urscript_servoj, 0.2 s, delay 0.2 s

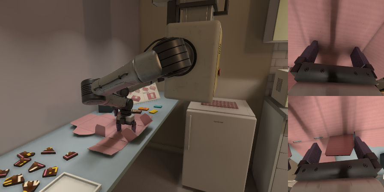R joints 62 42 -89 93 67 -73 -36, 510 -222 914, 1 1 -100, 100 2 1, 94. L joints 68 0 -112 83 70 -67 2, 407 -94 875, 0 0 -100, -100 -1 0, 93. Torso joints 634. Base. Camera -111 760 1347, 41 -88 -24, -91 -42 0
servoj([1.0777, 0.7251, -1.5584, 1.6283, 1.1705, -1.2758, -0.6361]) # right
rq_move(0) # right
servoj([1.1910, -0.0074, -1.9493, 1.4445, 1.2134, -1.1755, 0.0413]) # left
rq_move(2) # left
set_torso([0.634])
set_base([0.000, 0.000, 0.0000])

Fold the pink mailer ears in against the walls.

servoj([1.0822, 0.7756, -1.5561, 1.7438, 1.1675, -1.3135, -0.5790]) # right
rq_move(1) # right
servoj([1.1678, -0.0128, -1.9661, 1.4229, 1.1969, -1.1560, 0.0321]) # left
rq_move(1) # left
set_torso([0.632])
set_base([0.000, 0.000, -0.0002])
